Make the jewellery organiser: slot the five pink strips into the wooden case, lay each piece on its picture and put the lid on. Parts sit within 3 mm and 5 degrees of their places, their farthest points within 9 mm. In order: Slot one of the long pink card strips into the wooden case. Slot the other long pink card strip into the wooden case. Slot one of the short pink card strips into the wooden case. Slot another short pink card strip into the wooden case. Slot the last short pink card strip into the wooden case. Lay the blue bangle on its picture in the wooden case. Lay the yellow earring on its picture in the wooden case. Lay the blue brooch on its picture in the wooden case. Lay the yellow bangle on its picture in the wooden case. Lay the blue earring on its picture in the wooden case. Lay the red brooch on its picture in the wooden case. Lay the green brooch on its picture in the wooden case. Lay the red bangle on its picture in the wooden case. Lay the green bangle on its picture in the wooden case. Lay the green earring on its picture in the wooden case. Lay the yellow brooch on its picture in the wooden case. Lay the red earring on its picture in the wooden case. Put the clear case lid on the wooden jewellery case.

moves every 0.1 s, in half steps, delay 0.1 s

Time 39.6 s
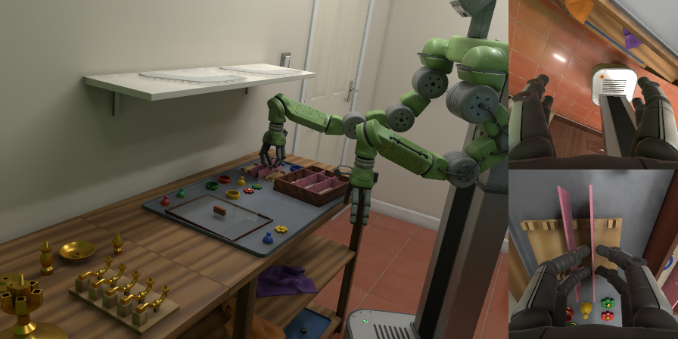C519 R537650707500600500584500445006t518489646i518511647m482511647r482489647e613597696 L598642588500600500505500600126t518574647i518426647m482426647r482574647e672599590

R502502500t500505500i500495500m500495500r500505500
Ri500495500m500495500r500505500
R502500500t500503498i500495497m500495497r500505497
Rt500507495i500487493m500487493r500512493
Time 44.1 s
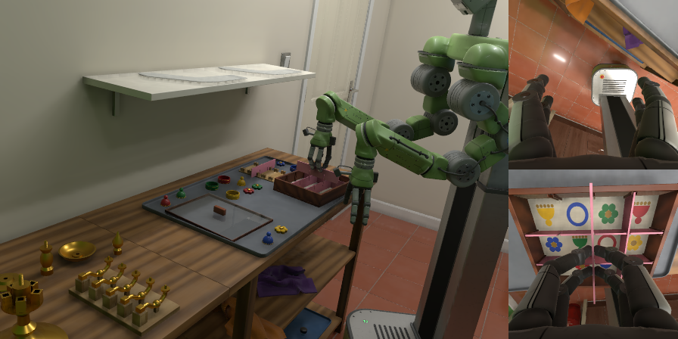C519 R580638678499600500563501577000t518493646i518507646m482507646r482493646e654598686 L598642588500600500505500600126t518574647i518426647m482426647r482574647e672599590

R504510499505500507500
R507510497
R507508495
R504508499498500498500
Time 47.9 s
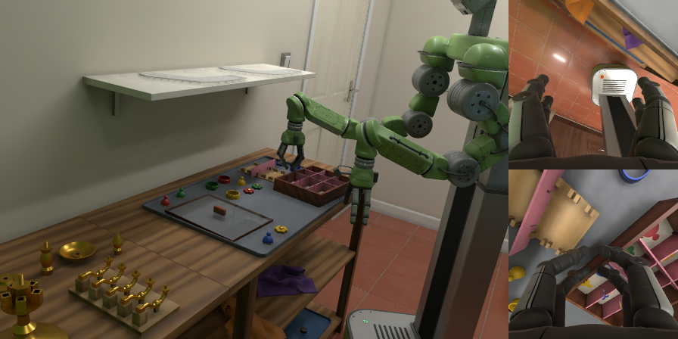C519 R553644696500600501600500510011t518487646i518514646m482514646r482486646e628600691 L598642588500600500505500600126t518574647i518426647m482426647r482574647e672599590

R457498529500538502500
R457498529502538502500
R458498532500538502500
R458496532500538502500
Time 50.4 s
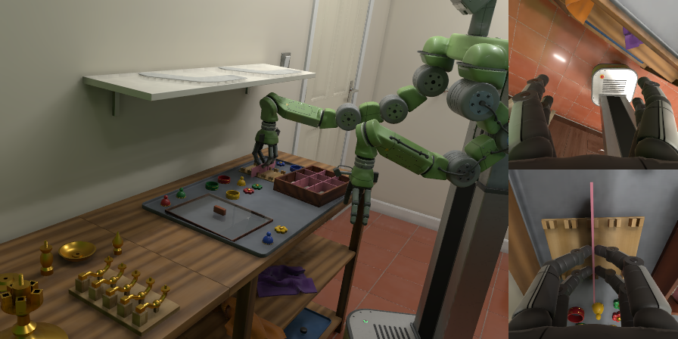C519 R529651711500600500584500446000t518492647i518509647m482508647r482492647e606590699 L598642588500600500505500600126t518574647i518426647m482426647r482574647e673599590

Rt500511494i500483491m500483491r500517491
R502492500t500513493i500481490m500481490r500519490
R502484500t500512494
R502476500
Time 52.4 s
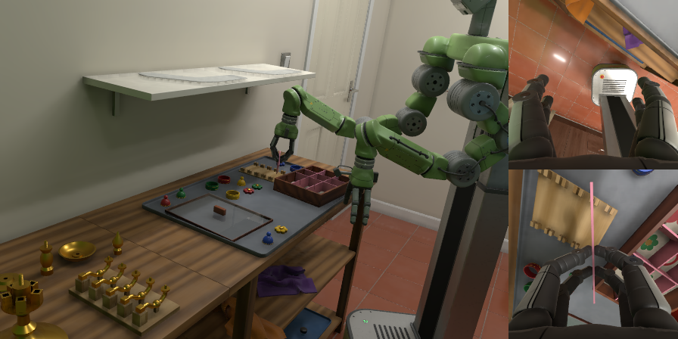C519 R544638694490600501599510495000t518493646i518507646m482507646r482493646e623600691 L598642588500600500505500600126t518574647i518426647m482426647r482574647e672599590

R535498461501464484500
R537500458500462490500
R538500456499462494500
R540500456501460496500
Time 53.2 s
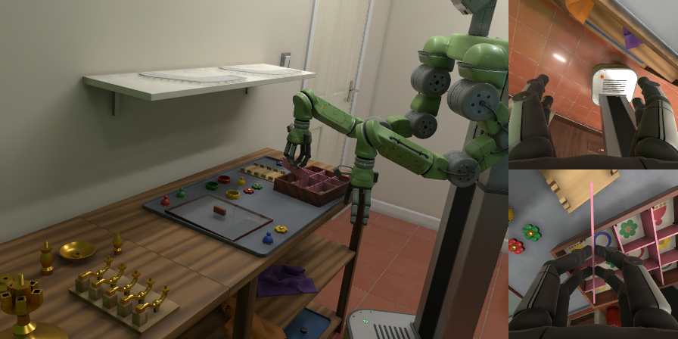C519 R559638677500600500588500548000t518493646i518507646m482507646r482493646e632597685 L598642588500600500505500600126t518574647i518426647m482426647r482574647e672599590

R539500458500462500500
R539500460500462500500
R535498463500464498500
R527498470500472498500
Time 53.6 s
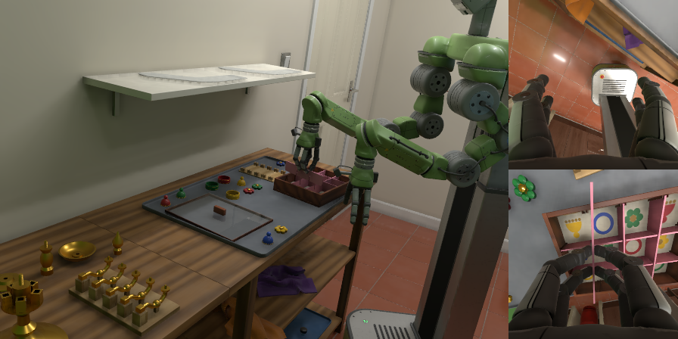C519 R567638668499600500572500570000t518493646i518507646m482507646r482493646e639598682 L598642588500600500505500600126t518574647i518426647m482426647r482574647e672599590

R517500481498482500500
R510500491498492500500
hold
R502498500
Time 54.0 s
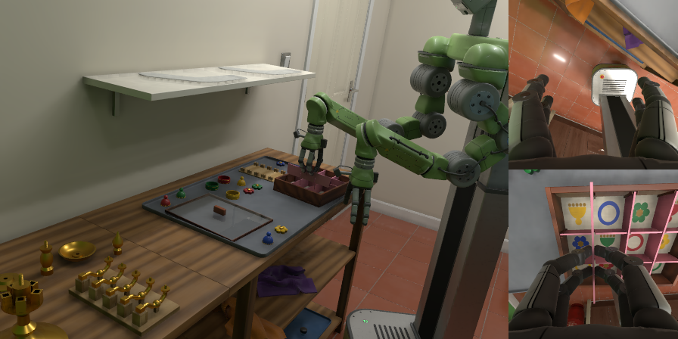C519 R569638665500600500563500578000t518493646i518507646m482507646r482493646e642598681 L598642588500600500505500600126t518574647i518426647m482426647r482574647e672599590

hold
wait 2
R502500502501500506500
R504502503502498511500
R506508501504498511500
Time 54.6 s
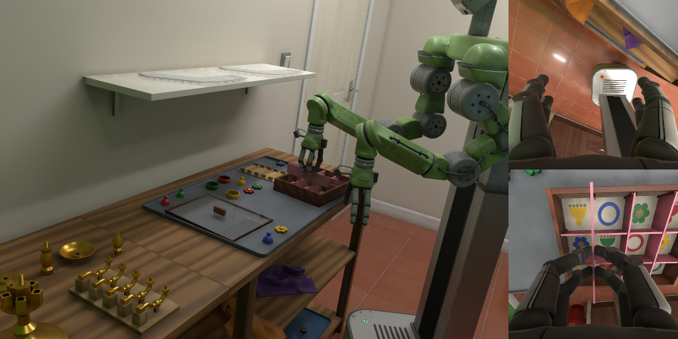C519 R569638665498600501563501577000t518493646i518507646m482507646r482493646e642598681 L598642588500600500505500600126t518574647i518426647m482426647r482574647e672599590

R506510499505500507500
R507510497
R507508497
R504510499498500498500
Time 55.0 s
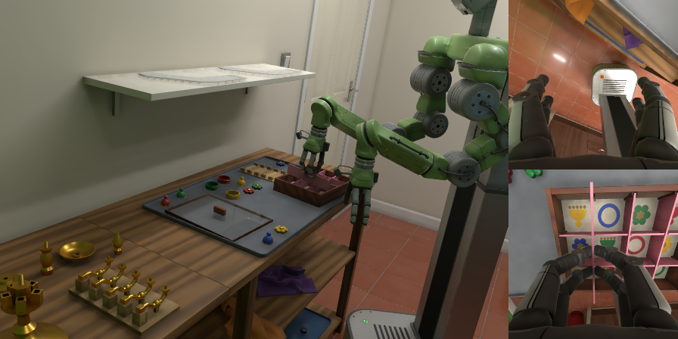C519 R570640665493600503563502578000t518493646i518507646m482507646r482493646e645601681 L598642588500600500505500600126t518574647i518426647m482426647r482574647e672599590

R500512500495500495500
R500518502495500493500
R500522502495500495500
R500528502496500497500
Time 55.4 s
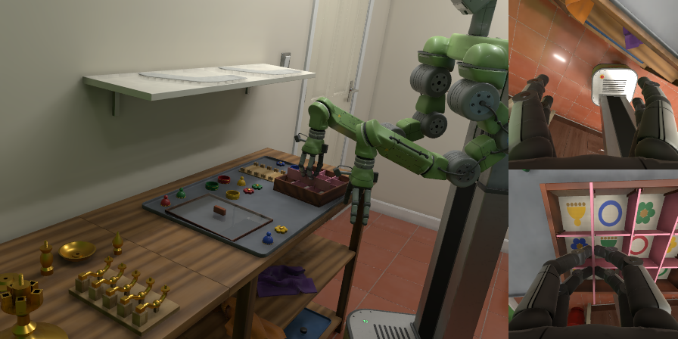C519 R570643665497600500563502578000t518493646i518507646m482507646r482493646e644601681 L598642588500600500505500600126t518574647i518426647m482426647r482574647e672599590

R500530502
R502528500
R502526500500500500500
R502522500
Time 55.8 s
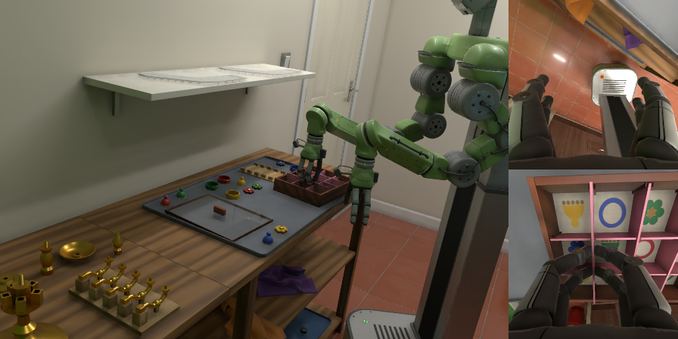C519 R570648665498600499563502578000t518493646i518507646m482507646r482493646e644604682 L598642588500600500505500600126t518574647i518426647m482426647r482574647e672599590

R502518500
R502510500
hold
hold
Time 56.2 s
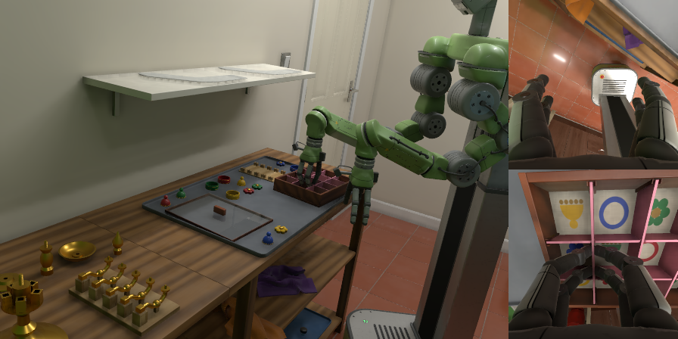C519 R570651665498600499563502578000t518493646i518507646m482507646r482493646e644605682 L598642588500600500505500600126t518574647i518426647m482426647r482574647e672599590

hold
R502502500t500509496i500486494m500487494r500513494
Rt500503498i500495498m500495498r500505498
R502498500t500499500i500501500m500501500r500499500
R502494500t500499500i500501500m500501500r500499500
R502482500t500498500i500502500m500502500r500498500
R501468504t500501500i500499500m500499500r500501500
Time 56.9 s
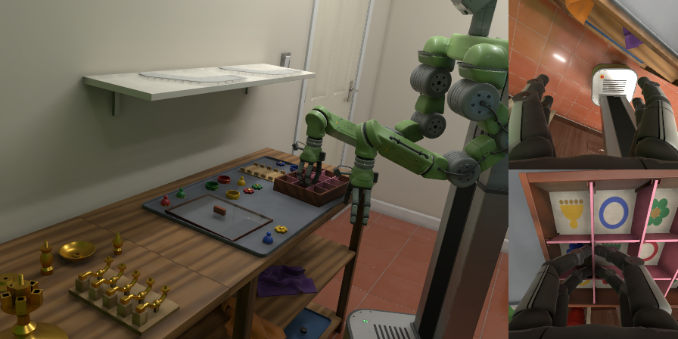C519 R570650665498600499563502578001t518492646i518509646m482509646r482492646e644605682 L598642588500600500505500600126t518574647i518426647m482426647r482574647e672599590

R498466524497506495500t500497500i500502500m500502500r500498500
R495474552491514490500t500495500i500505500m500505500r500495500
R489484579486522486500r500494500
R486492597483526481500t500496500
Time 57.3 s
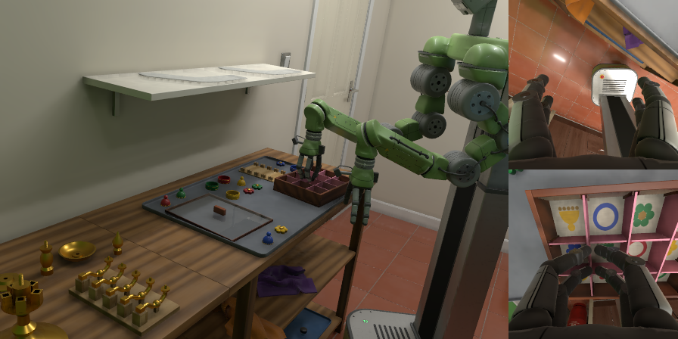C519 R569645670501600496566502575005t518489646i518510646m482510646r482490646e642602684 L598642588500600500505500600126t518574647i518426647m482426647r482574647e672599590

R484496607479528480500i500502500
R486494607479528482500m500501500
R488494608478528484500i500501500
R488496606478528484500
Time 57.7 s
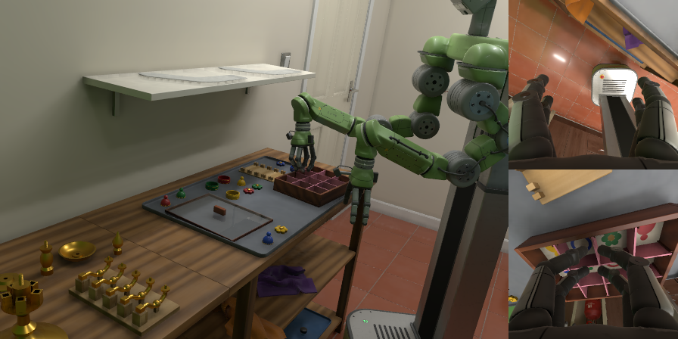C519 R566643690512597481580502560013t518485646i518514646m482514646r482486646e634596693 L598642588500600500505500600126t518574647i518426647m482426647r482574647e672599590

R488496608478530486500
R488496606478530486500
R489496602478528488500
R490496594479524490500
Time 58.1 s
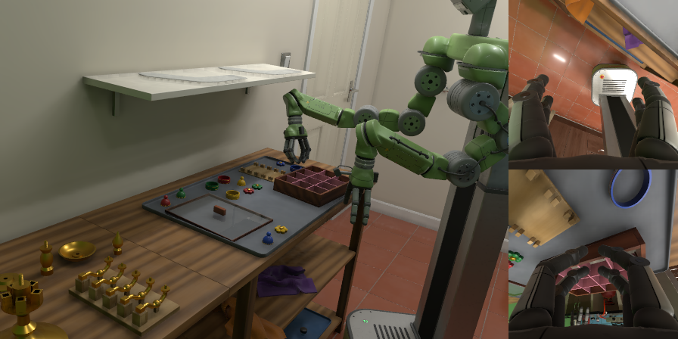C519 R563643711517591462591501542014t518485646i518515646m482515646r482485646e625590707 L598642588500600500505500600126t518574647i518426647m482426647r482574647e672599590

R492496572483518495500
R496496548488514496500
R498498522
hold
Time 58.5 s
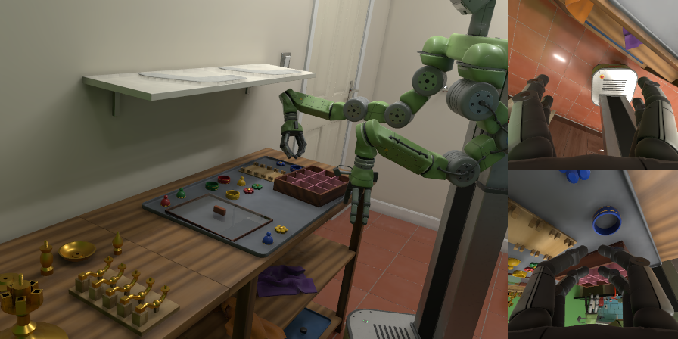C519 R561642726516584448596500529014t518485646i518515646m482515646r482485646e618585720 L598642589500600500505500600126t518574647i518426647m482426647r482574647e672599590

R503498496
hold
hold
R500516498
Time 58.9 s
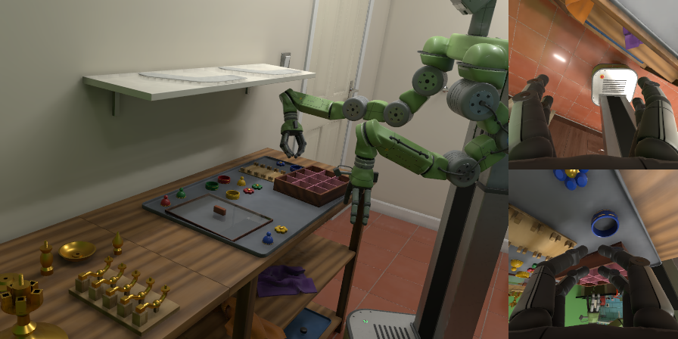C519 R561642727515584448596500528014t518485646i518515646m482515646r482485646e618584721 L598642589500600500505500600126t518574647i518426647m482426647r482574647e672599590

R501532496
R501540494
R501536496
R503534496
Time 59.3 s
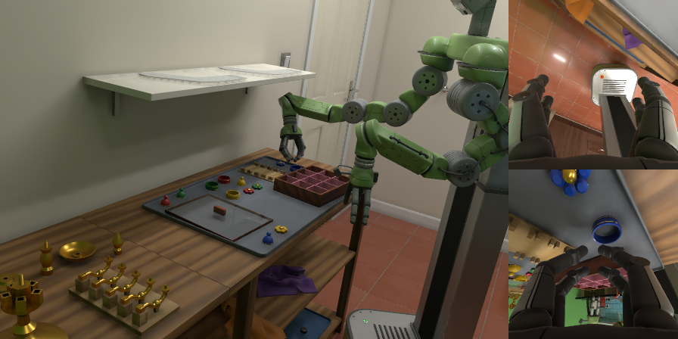C519 R561647727515584448596500528014t518485646i518515646m482515646r482485646e618588721 L598642589500600500505500600126t518574647i518426647m482426647r482574647e672599590

R503528496t500502500i500498500m500498500r500502500
R502518498t500504500i500495500m500496500r500504500
R502510498
R502504500t500504500i500495500m500496500r500504500
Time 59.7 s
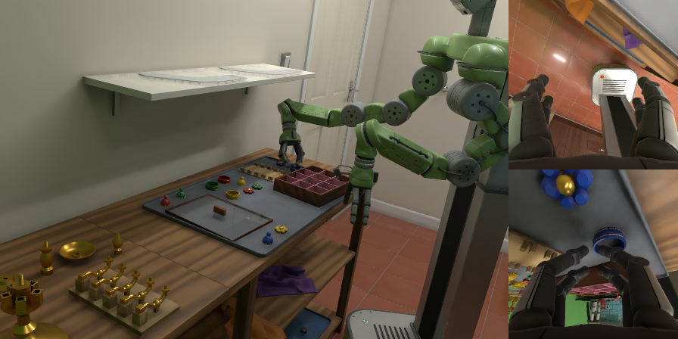C519 R561654727516584448596500528011t518487646i518514647m482513646r482487646e618591721 L598642589500600500505500600126t518574647i518426647m482426647r482574647e672599590

R502502498t500504500i500495500m500496500r500504500
Ri500495500m500496500r500504500
Rt500504500i500495500m500495500r500504500
Rt500499500i500500499m500495500r500505500
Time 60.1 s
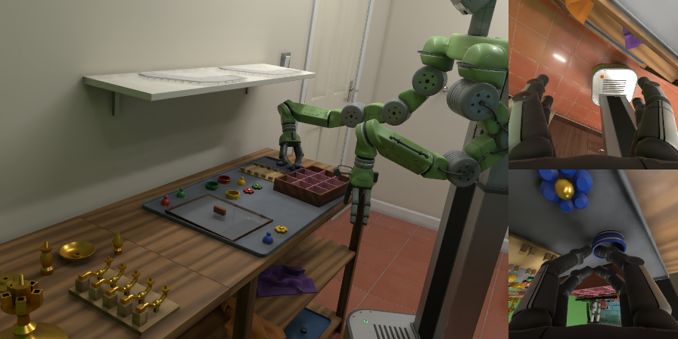C519 R561655727515584448596500528001t518491646i518509647m482509646r482491646e618591721 L598642589500600500505500600126t518574647i518426647m482426647r482574647e672599590

Rt500504499i500493497m500495498r500505498
R502496498t500508496i500487493m500490494r500511494
R502480498t500512494i500483491m500485491r500515491
R503458496i500484492m500486492r500514492
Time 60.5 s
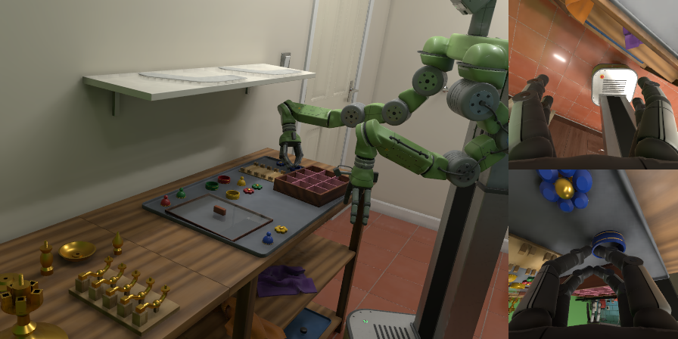C519 R561654727515584448596500528000t518492646i518507646m482506646r482494646e618591721 L598642589500600500505500600126t518574647i518426647m482426647r482574647e672599590

R503434484502500502500t500511495i500484493m500486493r500514493
R501424468501502504500m500486493
R500440437501504508500
R501468409500504512500
